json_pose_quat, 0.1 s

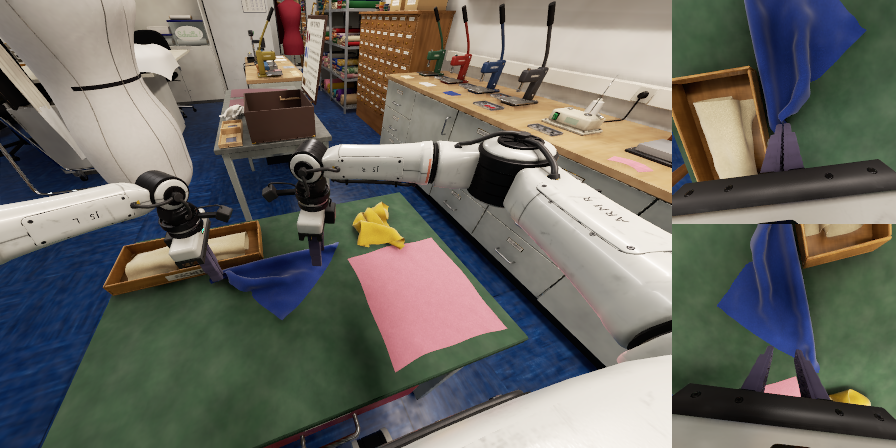R 515 -90 848, 0 0 -100, 93 -37 0, 39. L 555 169 811, 0 0 -100, -100 1 0, 2. Base. Head -17 43. Camera 149 -25 1297, 70 -22 -68, -30 -95 0
{"right": {"position": [0.515, -0.090, 0.848], "rotation": [0.002, 0.827, 0.562, 0.001], "gripper": 0.039}, "left": {"position": [0.555, 0.169, 0.811], "rotation": [0.001, 0.704, -0.710, 0.001], "gripper": 0.002}, "base": [0.000, 0.000, 0.000], "head": [-0.301, 0.752]}

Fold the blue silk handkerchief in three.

{"right": {"position": [0.495, -0.063, 0.848], "rotation": [0.002, 0.864, 0.503, 0.001]}, "left": {"gripper": 0.000}}
